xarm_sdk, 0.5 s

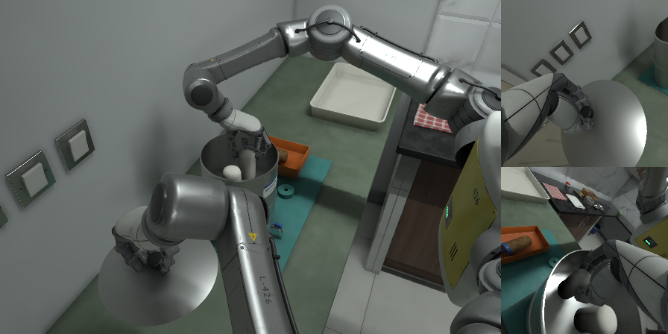R 615 -182 1106, 0 0 -100, -94 -35 0, 40, tips 14 22 134, 26 79 135, 7 78 135, -11 44 66. L 637 272 1219, 0 0 -100, -96 30 0, 22, tips 15 -30 134, 25 -68 135, 7 -68 136, -11 -63 131. Base. Camera 371 621 1775, 21 -73 -65, -96 -28 1
right.set_servo_cartesian([614.9, -181.5, 1106.1, 180.0, -0.3, -69.7])
right.set_gripper_position(332)
right.move_thumb(13.9, 22.0, 134.2)
right.move_index(25.8, 78.9, 135.4)
right.move_middle(7.0, 78.5, 135.1)
right.move_ring(-10.9, 43.8, 66.4)
left.set_servo_cartesian([636.8, 272.3, 1219.2, -180.0, 0.0, -107.2])
left.set_gripper_position(181)
left.move_thumb(15.1, -30.0, 134.5)
left.move_index(25.1, -68.2, 135.2)
left.move_middle(6.8, -68.4, 135.8)
left.move_ring(-11.1, -63.1, 131.3)
base.move(0.0, 0.0, 0.0)

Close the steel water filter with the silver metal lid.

right.set_servo_cartesian([614.2, -182.6, 1104.9, 180.2, 0.1, -133.9])
right.set_gripper_position(215)
right.move_thumb(13.8, 32.8, 132.1)
right.move_index(24.7, 73.5, 134.4)
right.move_middle(7.0, 74.1, 134.2)
right.move_ring(-10.9, 45.3, 61.6)
left.set_servo_cartesian([636.9, 271.1, 1219.8, -180.0, 0.0, -107.2])
left.set_gripper_position(61)
left.move_thumb(13.2, -49.1, 128.3)
left.move_index(23.2, -55.9, 131.1)
left.move_middle(6.6, -63.3, 134.4)
left.move_ring(-11.1, -63.7, 131.3)
